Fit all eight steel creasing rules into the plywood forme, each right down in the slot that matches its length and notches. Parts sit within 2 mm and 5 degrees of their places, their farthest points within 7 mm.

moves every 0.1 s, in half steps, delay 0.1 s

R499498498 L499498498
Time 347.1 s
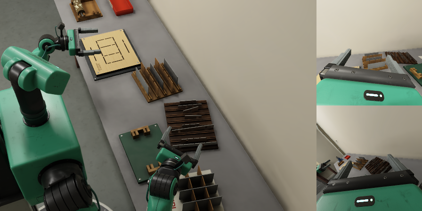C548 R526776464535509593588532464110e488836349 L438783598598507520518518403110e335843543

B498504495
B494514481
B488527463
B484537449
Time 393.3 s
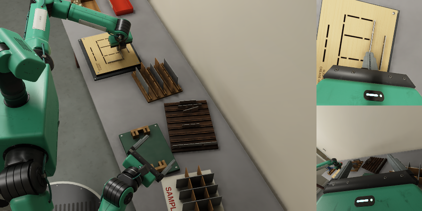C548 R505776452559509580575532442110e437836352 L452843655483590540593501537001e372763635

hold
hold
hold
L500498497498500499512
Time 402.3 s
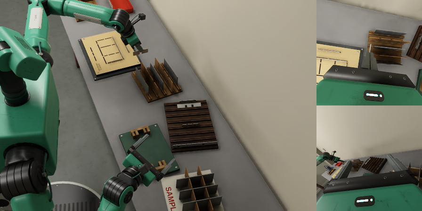C548 R505776452559509580575532442110e437836352 L480814621540591515536500407000e371761635

L423498585e419470476
L423498585500498500500
L419498586
L421496585
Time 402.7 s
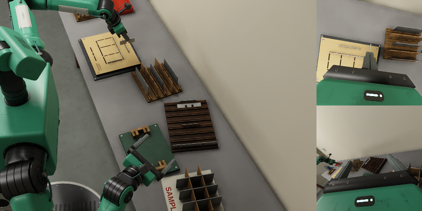C548 R505776452559509580575532442110e437835352 L464814641539591515537500407000e351753630

L422496586
L423498585e453492475
L422498586
L423502585
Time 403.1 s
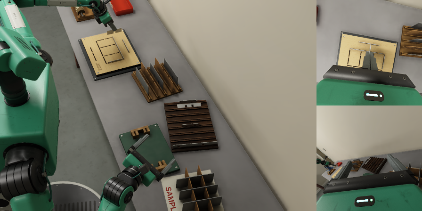C548 R505776452559509580575532442110e437836352 L447814660539591515537500407000e339748623

L426512581
L445546558
L467576535e503516505
L486580514500500503500e516518513
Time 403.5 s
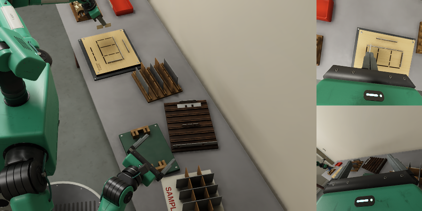C548 R505776452559509580575532442110e437836352 L433822675539591515537499407000e334748620

L495566503e518510512
L498544496e514504509
L498524496e506508505
L497510497e503504503
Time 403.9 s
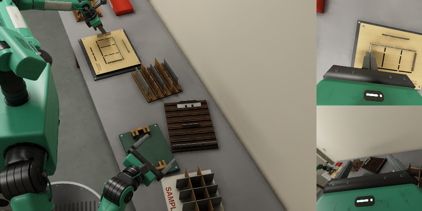C548 R505776452559509580575532442110e437836352 L432835677538591515537500407000e336750622

hold
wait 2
L500496497
hold
L501496496
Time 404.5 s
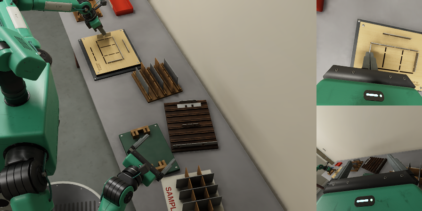C548 R505776452559509580575532442110e437836352 L432836677538591515537500407000e337751623

hold
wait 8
L497496497
hold
hold
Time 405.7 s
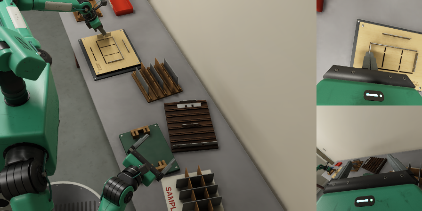C548 R505776452559509580575532442110e437836352 L432836676538591515537500407000e337751623

L498498499
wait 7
L498504499
L498510496
L498512496
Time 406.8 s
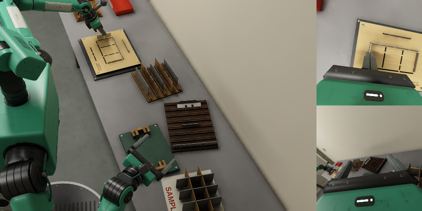C548 R505776452559509580575532442110e437836352 L432837676538591515537500407000e337751623

L500508497
L498504499
L498502499
L497500500
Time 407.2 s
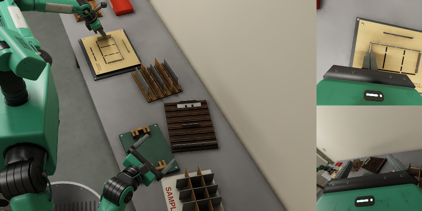C548 R505776452559509580575532442110e437836352 L432839676538591515537500407000e338751623

hold
L498500496
L501500493
L498502496
L497502500
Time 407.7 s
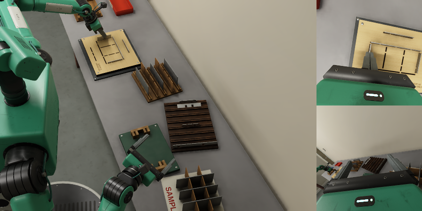C548 R505776452559509580575532442110e437836352 L432839676538591515537500407000e338751623

L497508500
L498512499500500500500
L497512497
hold
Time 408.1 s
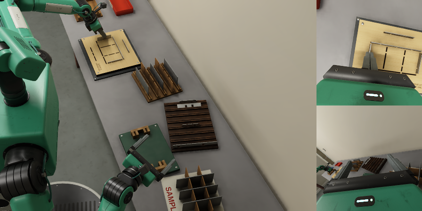C548 R505776452559509580575532442110e437836352 L432839676539591516537500407000e338751623

hold
hold
L498518499
L498526499500500500500
L501532498
